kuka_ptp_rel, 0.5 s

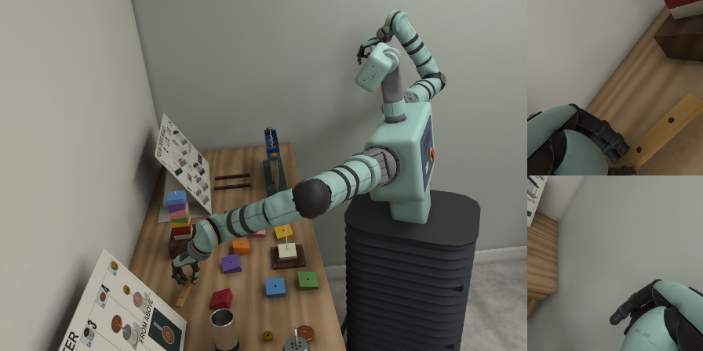R joints 143 136 -75 116 151 -134 75, 260 -483 1252, 12 6 -99, 97 -24 10, 23, tips 12 15 104, 13 64 105, 5 36 62. L joints 80 103 -98 89 96 -34 40, 491 587 917, 0 0 -100, -94 -33 0, 11, tips 12 -26 104, 20 -49 106, 6 -50 105. Torso joints 222. Base. Camera -175 1335 1748, 41 -78 -47, -90 -42 -9

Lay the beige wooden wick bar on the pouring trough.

R: PTP_REL {A1 0.02, A2 -0.08, A3 -0.09, A4 0.00, A5 -0.09, A6 0.07, A7 0.01}
L: PTP_REL {A1 7.38, A2 4.85, A3 8.51, A4 -0.28, A5 11.15, A6 -18.86, A7 -2.71}
L: GRIP(0.0)
